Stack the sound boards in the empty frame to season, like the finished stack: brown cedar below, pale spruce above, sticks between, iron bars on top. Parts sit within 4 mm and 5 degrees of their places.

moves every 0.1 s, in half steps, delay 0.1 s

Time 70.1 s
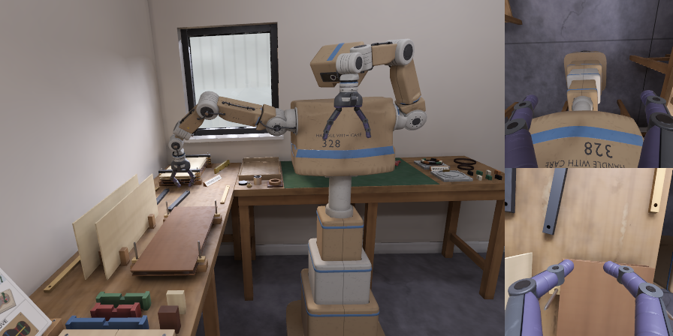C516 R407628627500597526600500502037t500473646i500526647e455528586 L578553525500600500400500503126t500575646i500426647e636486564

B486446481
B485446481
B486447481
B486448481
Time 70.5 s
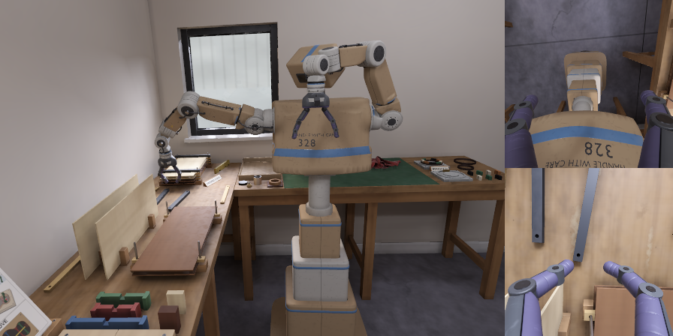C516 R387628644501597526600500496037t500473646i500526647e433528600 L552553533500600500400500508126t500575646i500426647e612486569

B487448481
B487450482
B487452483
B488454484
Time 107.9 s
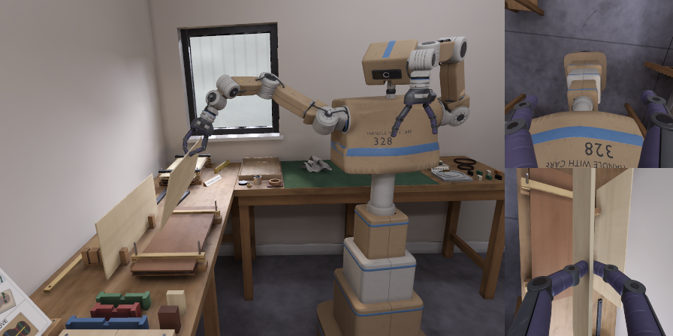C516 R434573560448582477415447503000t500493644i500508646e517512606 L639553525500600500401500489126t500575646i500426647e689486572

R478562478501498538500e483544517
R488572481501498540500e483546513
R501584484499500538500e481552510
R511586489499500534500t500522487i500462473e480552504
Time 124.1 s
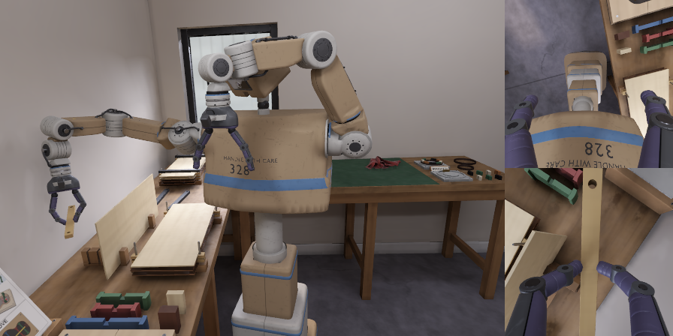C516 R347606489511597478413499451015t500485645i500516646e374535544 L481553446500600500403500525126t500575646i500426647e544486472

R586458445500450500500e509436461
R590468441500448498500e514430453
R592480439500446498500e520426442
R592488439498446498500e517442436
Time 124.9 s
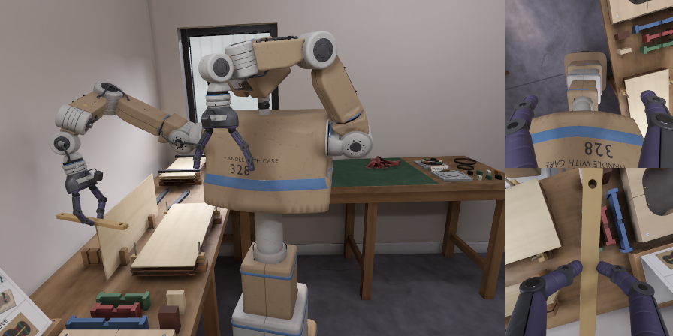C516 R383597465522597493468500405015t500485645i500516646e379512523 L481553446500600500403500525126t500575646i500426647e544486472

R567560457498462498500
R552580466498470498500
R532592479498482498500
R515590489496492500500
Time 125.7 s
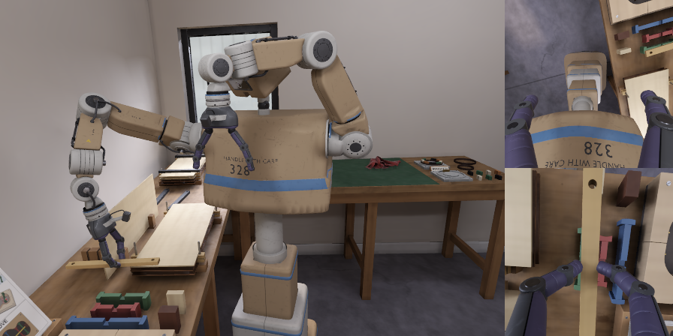C516 R399626454524597501501500400015t500485645i500516646e379521498 L481553446500600500403500525126t500575646i500426647e544486473

Rt500521491i500468483
Rt500514494i500476489
Rt500511496i500481492
hold
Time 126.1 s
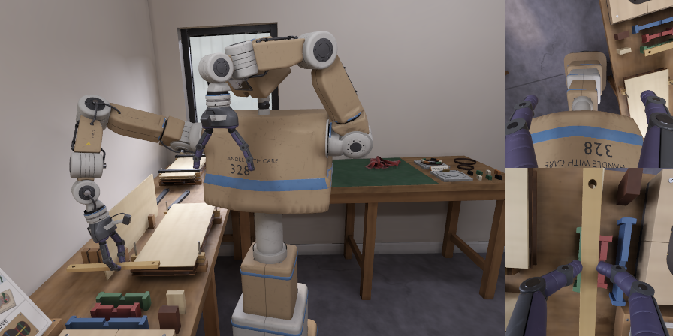C516 R399627454524597500500500400016t500484646i500517646e379522498 L481553446500600500403500525126t500575646i500426647e544486472

B497501500
B489503499
R504496504 B476506497
B462509495
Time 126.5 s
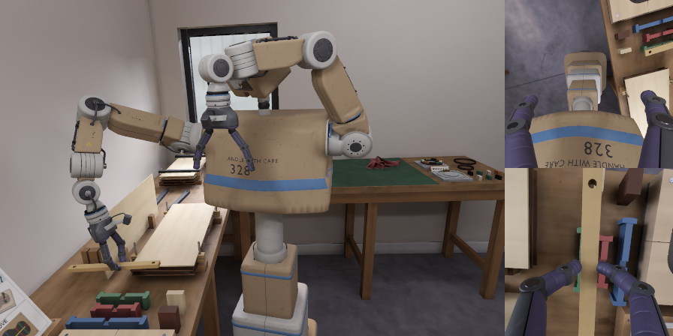C516 R399628455524597500500500400016t500484646i500516646e380522500 L482553447500600501403500525126t500575646i500426647e545486474

B450512494
B442514494
B438515493
B439514493
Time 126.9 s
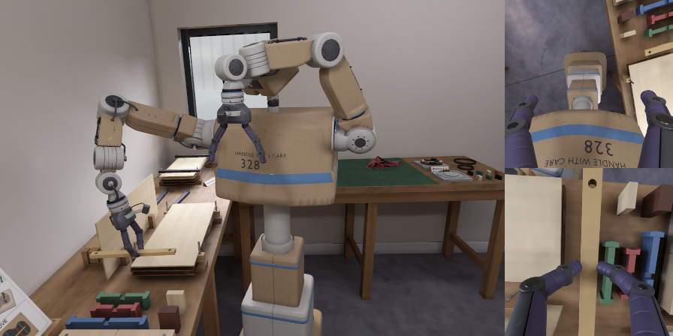C516 R408627475524597499499500400016t500484646i500516646e389522520 L491553466500600500404500527126t500575646i500426647e555485491

B441514493
B449512494
B459510495
B470507496
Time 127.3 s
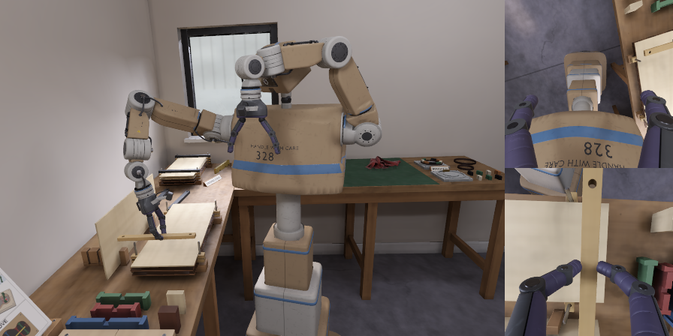C516 R419627499524597499497499400016t500484646i500516646e401522542 L501553488500600500404500529126t500575646i500426647e565486511

B484504498
hold
hold
hold
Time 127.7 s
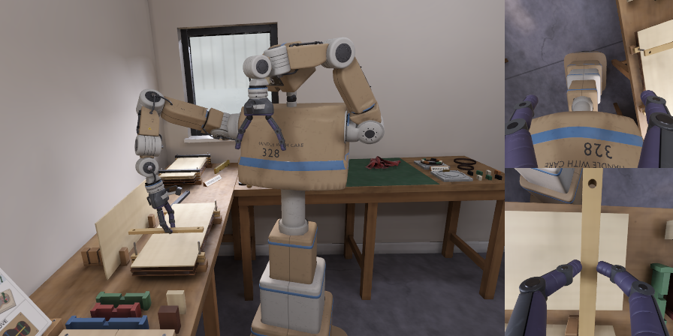C516 R423627507524597498496499400016t500484646i500516646e405522551 L505553495500600500404500529126t500575646i500426647e568486518

hold
hold
hold
hold
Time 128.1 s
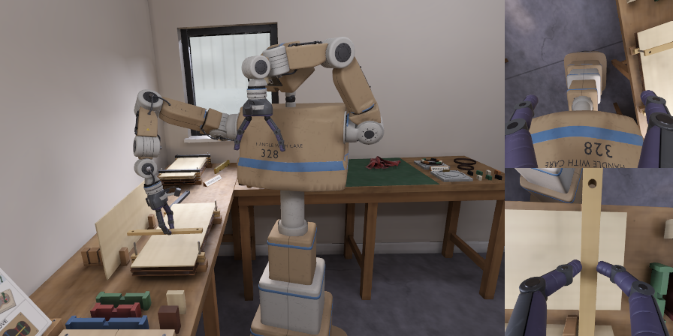C516 R423627506524597499496500400016t500484646i500516646e405522551 L505553494500600500404500529126t500575646i500426647e569486518

hold
hold
hold
R502516502500500502500
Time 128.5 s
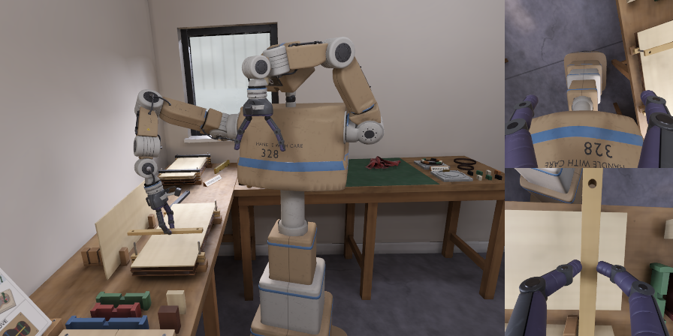C516 R423627506524597499496500400016t500484646i500516646e405522551 L505553494500600500404500529126t500575646i500426647e569486518

R500534502500500504500
R500536502
R500530500t500515494i500477490
R502526500t500514494i500479491
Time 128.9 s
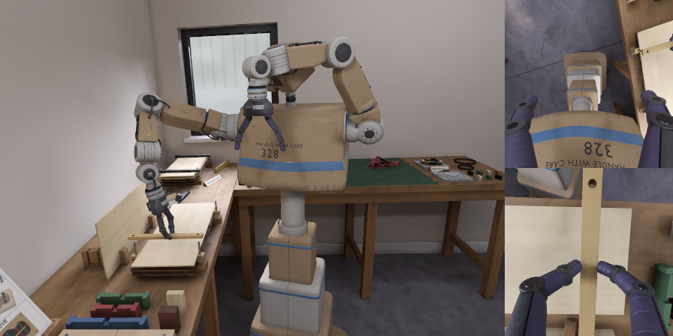C516 R422633506522597499496500400016t500484646i500516646e405525548 L505553494500600500404500529126t500575646i500426647e569486518

R502528502t500512495i500481492
R504534502
R504542502
R502542502
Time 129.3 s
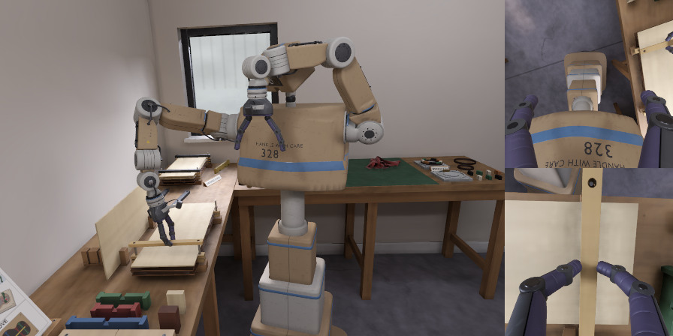C516 R422640506522597499496500400016t500484646i500516646e405529545 L505553495500600500404500529126t500575646i500426647e569486518

R502536502t500515494i500478490
R502520502t500512495i500481492
R502506502500500502500
hold
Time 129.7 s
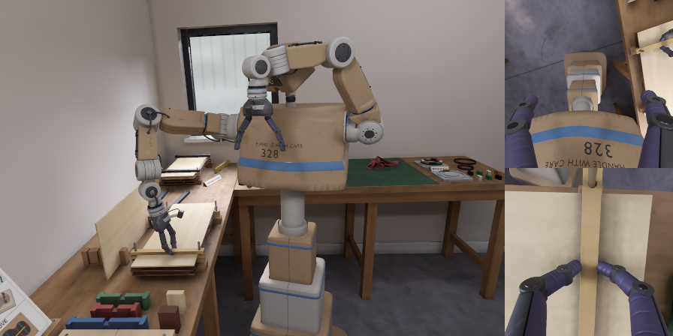C516 R422648506522597499496500400016t500484646i500516646e405535542 L505553494500600500404500529126t500575646i500426647e569486518

hold
Rt500510497i500486495
Rt500503499i500495499
Rt500499500i500501500
Rt500497500i500503500
Rt500495500i500505500
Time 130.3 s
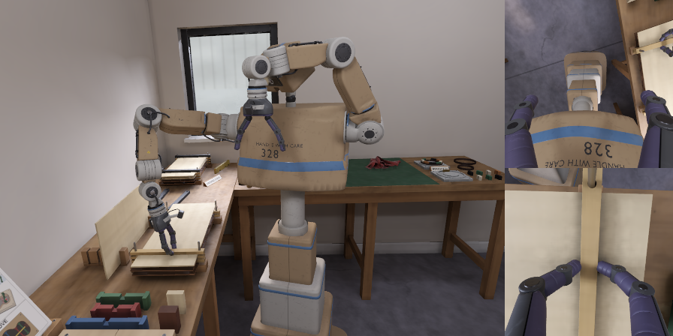C516 R422648506522598499496500400019t500482646i500517647e405534542 L505553494500600500404500529126t500575646i500426647e569486518

Rt500492500i500508500
Rt500492500i500508500
Rt500493500i500507500
R504494502i500505500
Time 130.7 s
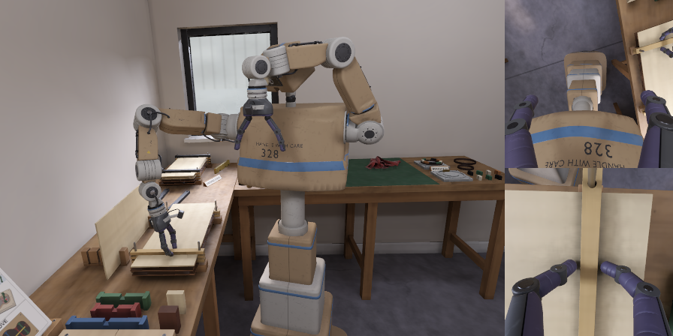C516 R422648506522598499496500400032t500475646i500524646e405534542 L505553494500600500404500529126t500575646i500426647e569486518

R504476502i500502500
R502452502t500502500i500498500
R502430502t500501500i500499500
R502418502t500496500i500504500
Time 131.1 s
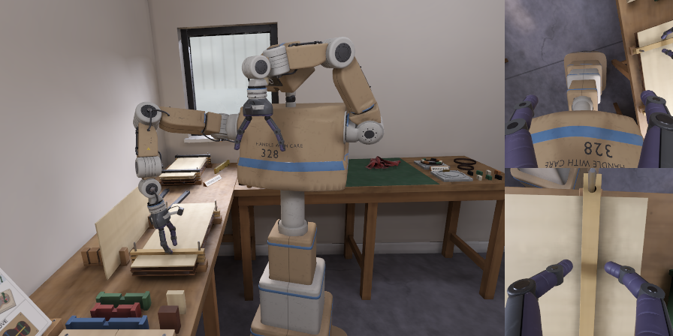C516 R422644506522598499496500400039t500472646i500527646e405531544 L505553494500600500404500529126t500575646i500426647e569486518

R504424502t500481500i500519500
R504442502t500481500i500520500
R502468502i500515500
R502486502t500495500
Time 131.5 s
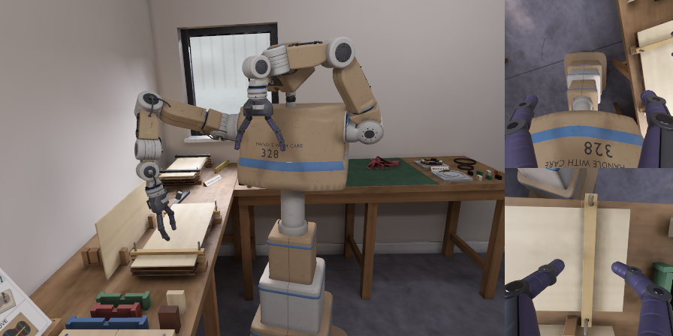C516 R422629506522598499496500400067t500457646i500541647e405523550 L505553495500600500404500529126t500575646i500426647e569486518

hold
hold
hold
hold
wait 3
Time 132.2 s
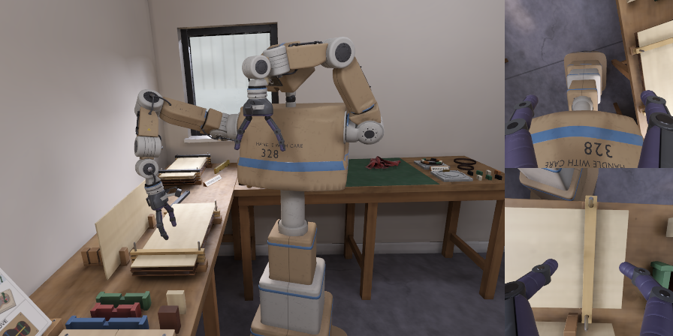C516 R422628506522598499496500400078t500452646i500547646e405522550 L505553494500600500404500529126t500575646i500426647e569486518

B498499501
B492496504
B483491509
B474486514
B466482518
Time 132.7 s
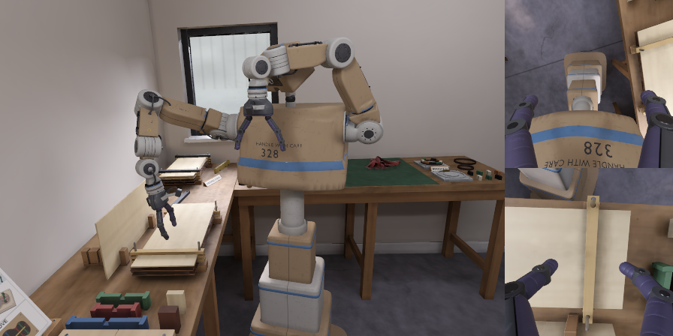C516 R422628508522598500497500400078t500452646i500547646e405522552 L505553497500600501404500528126t500575646i500426647e569486522

B460479521
B453475525
B449472528
R502498502 B446471529
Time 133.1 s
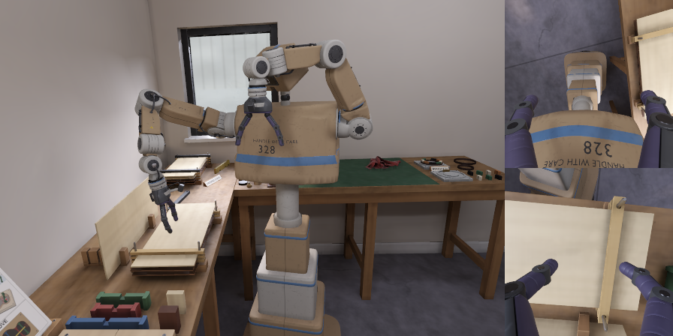C516 R422628520522598501503500400078t500452646i500547646e401522562 L505553514500600500403500522126t500575646i500426647e567486542

B443469531
B443469531
B446471529
B449473527
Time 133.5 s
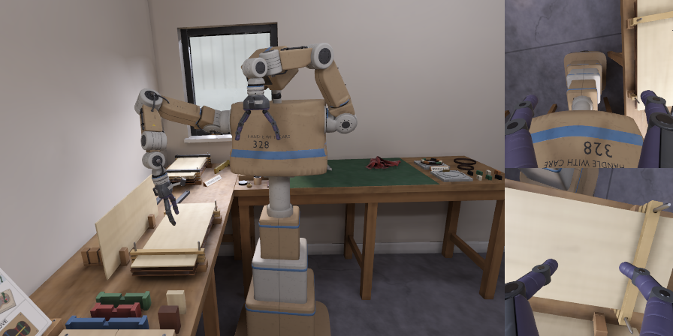C516 R420628535522598503512500401078t500452646i500547646e396522576 L503553537500600500401500514126t500575646i500426647e562486570

B454475525
B459478522
B465481519
B473486514
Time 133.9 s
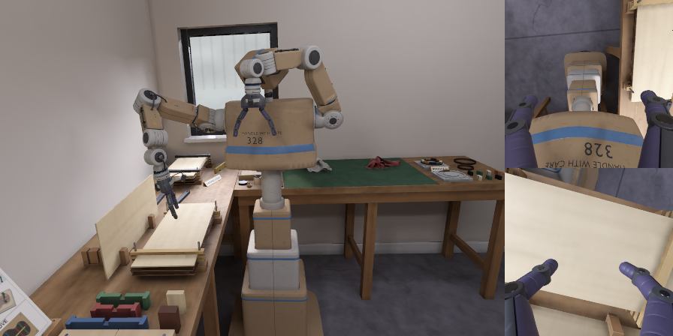C516 R417628548521598504519500402078t500452646i500547646e391522586 L500553556500600500400500506126t500575646i500426647e557486594

B482490510
B490495505
hold
hold
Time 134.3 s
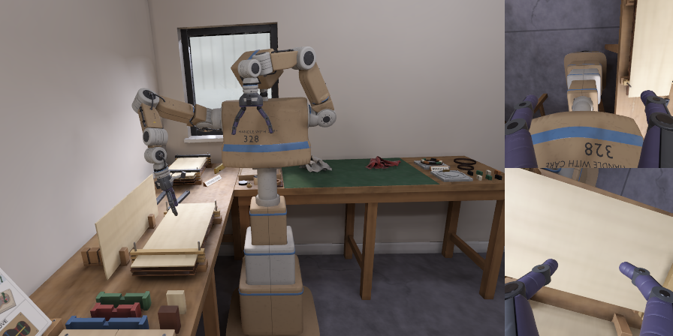C516 R416628554521598505522500403078t500452646i500547646e388522591 L498553565500600500400500503126t500575646i500426647e554486603

hold
hold
hold
hold
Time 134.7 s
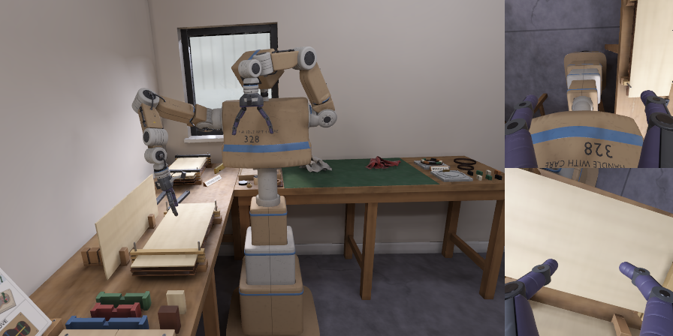C516 R416628554521598505522500403078t500452646i500547646e388522592 L499553564500600500400500503126t500575646i500426647e554486604

hold
hold
R489484511498494500500
R474468524498488502500
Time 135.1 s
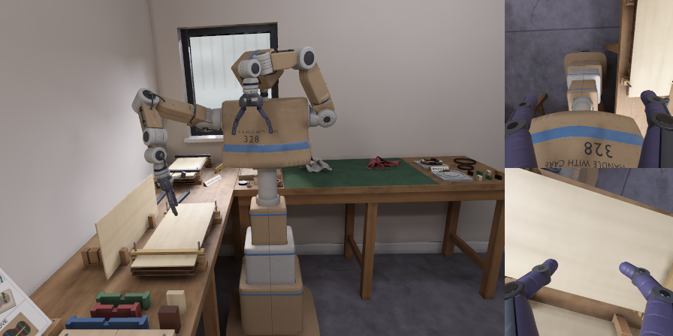C516 R416628554521598505522500403078t500452646i500547646e388522592 L499553564500600500400500503126t500575646i500426647e554486604

R459450537498480502500
R445438544498474504500
R440430549496472504500
R436426551496470504500
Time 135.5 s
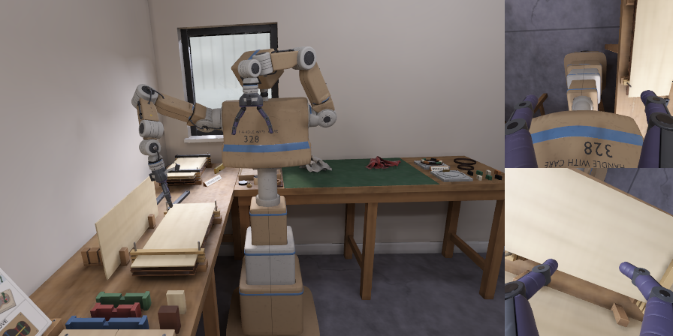C516 R407620560519598506535499406078t500452646i500547646e385517601 L499553564500600500400500503126t500575646i500426647e554486604

R434428553496470504500
R434432551498470504500
R430438556498468504500
R424444558498464506500
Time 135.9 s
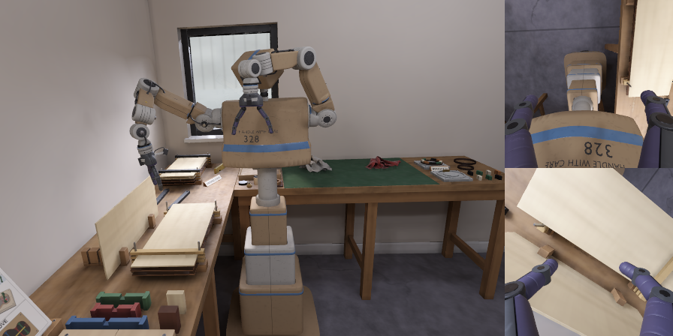C516 R393606570516599506553496416078t500452646i500547646e383511617 L499553564500600500400500503126t500575646i500426647e554486604

R422458560496464506500
R421472562496464506500e515474537
R419484565496464506500
R419498565496462506500
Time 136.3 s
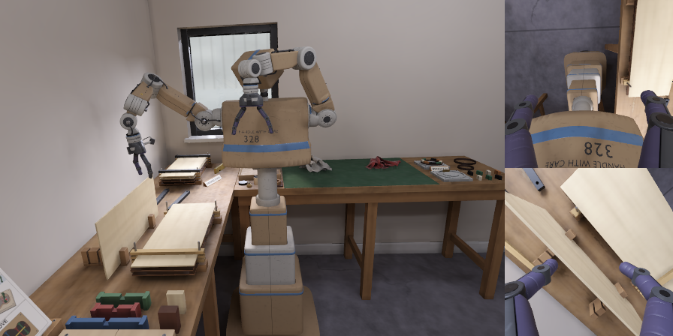C516 R377597582512599506573495432078t500452646i500547646e385506628 L499553564500600500400500503126t500575646i500426647e554486604

R421516562496464506500
R421532562496464506500
R428550558496468506500
R436564551496470506500
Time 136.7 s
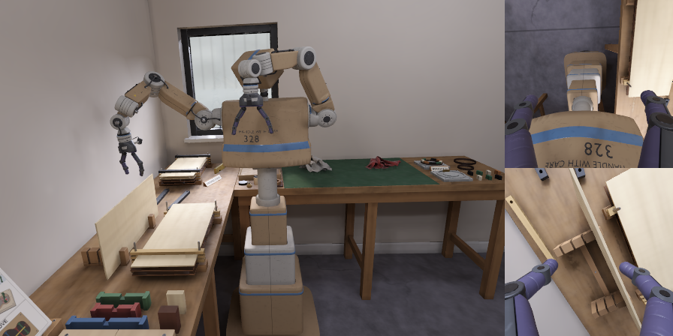C516 R360601594508600505588496453078t500452646i500547646e385506633 L499553564500600500400500503126t500575646i500426647e554486604

R441576545496474504500
R447582540496476504500
R451584540496478506500
R451584540496478506500
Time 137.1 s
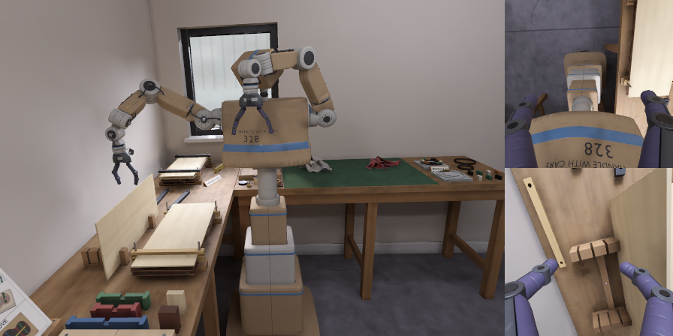C516 R347616603505600503596496471078t500452646i500547646e379515634 L499553564500600500400500503126t500575646i500426647e554486604

R451584540496478504500
R451586540496476504500
R453584540498478506500
R455578536496480506500
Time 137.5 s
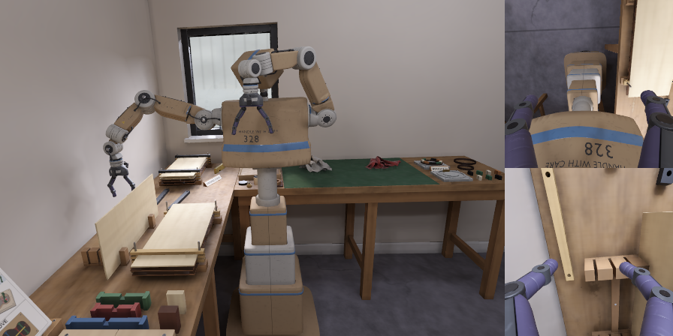C516 R336634611503600501599497487078t500452646i500547646e374527633 L499553564500600500400500503126t500575646i500426647e554486604

R464562529496484504500
R476542522498488504500
R489520513
hold
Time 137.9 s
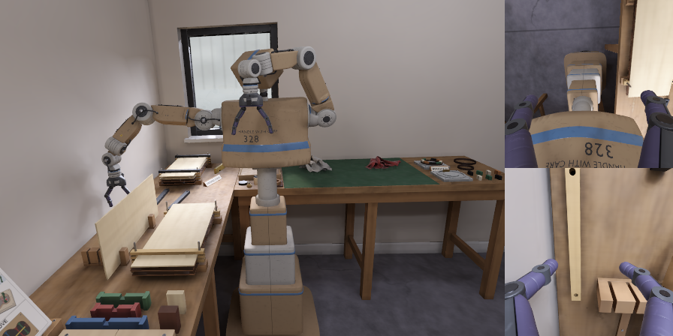C516 R328648617501600500600499500078t500452646i500547646e371539632 L499553564500600500400500503126t500575646i500426647e554486604

R502498502
hold
R502500502 L502498504
R502512502
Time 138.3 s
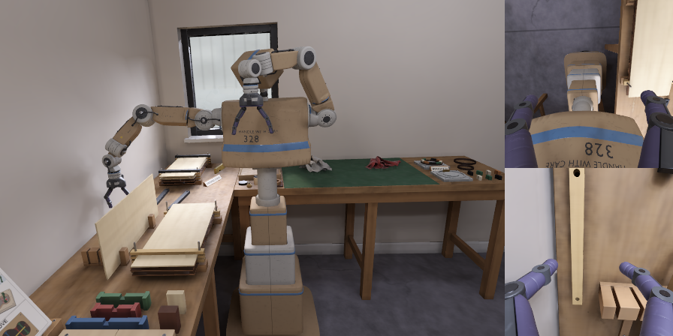C516 R328649617500600500600500500078t500452646i500547646e371541632 L499553564500600500400500503126t500575646i500426647e554486604

R502530502t500501500i500499500
R502548502498498500500
R502558502
R504552502t500506500i500491500
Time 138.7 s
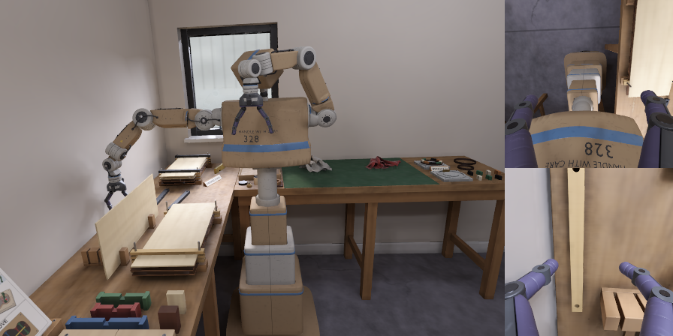C516 R327655617500600500600500500077t500453646i500547646e371547631 L499553564500600500400500503126t500575646i500426647e554486604

R504540504t500504500i500495500
R502520502t500503500i500495500
R504508502t500504500i500495500
R504500502t500504500i500495500
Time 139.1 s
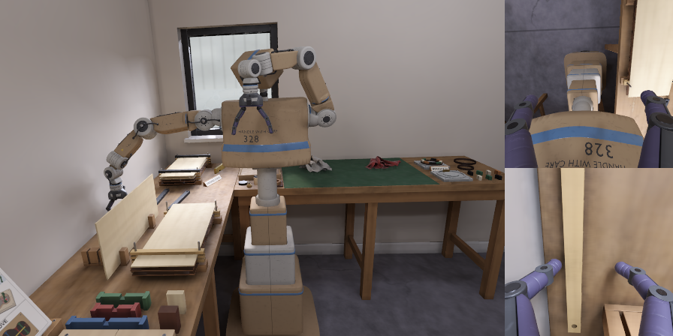C516 R327665617500600500600500501068t500457646i500541647e371556630 L499553564500600500400500503126t500575646i500426647e554486604

Rt500505500i500495500
Rt500505500i500495500
R504496504t500505500i500495500
Rt500505500i500495500
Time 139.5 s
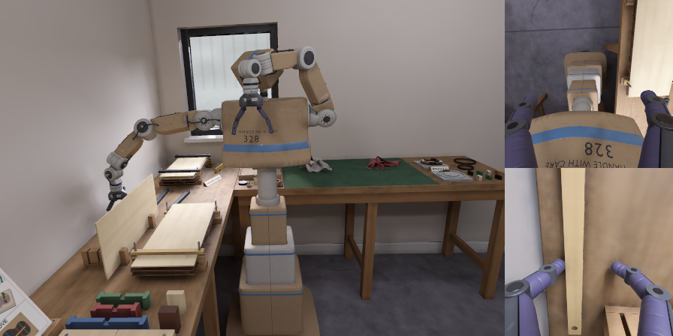C516 R327665617500600500600500501056t500463646i500535647e371557630 L499553564500600500400500503126t500575646i500426647e554486604

Rt500505500i500495500
Rt500505500i500495500
Rt500505500i500495500
Rt500506500i500495500
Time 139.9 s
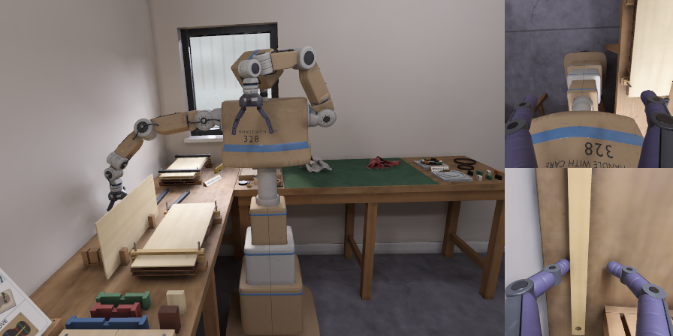C516 R327665617500600500600500501045t500469646i500530647e371557630 L499553564500600500400500503126t500575646i500426647e554486604

Rt500506500i500495500
R504496504t500506500i500495500
Rt500506500i500495500
Rt500506500i500495500
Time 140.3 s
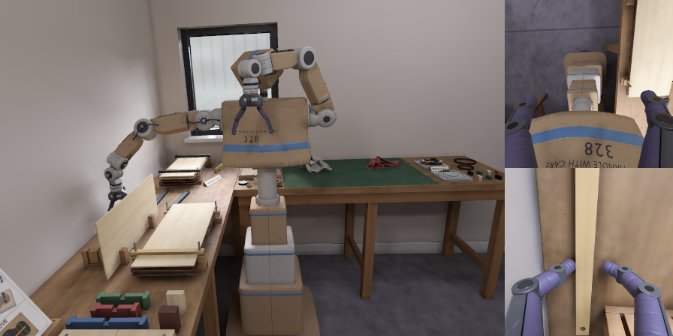C516 R327665617500600500600500501031t500476646i500524647e371557630 L499553564500600500400500503126t500575646i500426647e554486604

Rt500506500i500495500
Rt500506500i500495500
Rt500506500i500495500
Rt500506497i500492497
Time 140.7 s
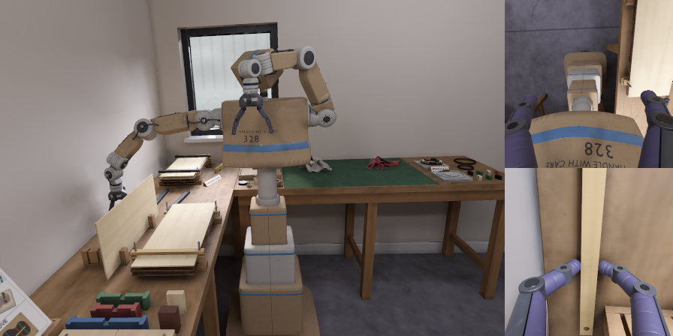C516 R327665617500600500600500501020t500483647i500519647e371557630 L499553564500600500400500503126t500575646i500426647e554486604

Rt500516492i500476489
Rt500525486i500464479
Rt500526486i500462477
Rt500526486
Ri500462478
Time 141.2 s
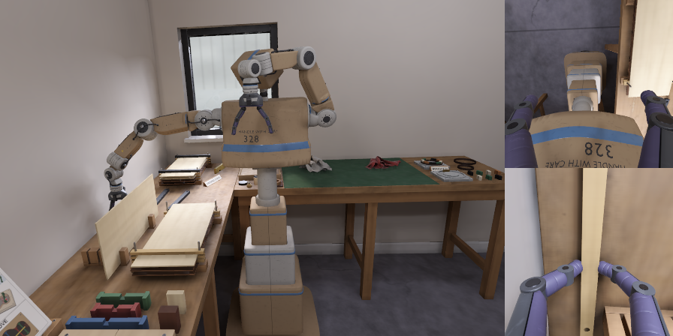C516 R327665617500600500600500501015t500485645i500517646e371557630 L499553564500600500400500503126t500575646i500426647e554486604

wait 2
R506494506500502500500
R506492506
R504482506
R502468504
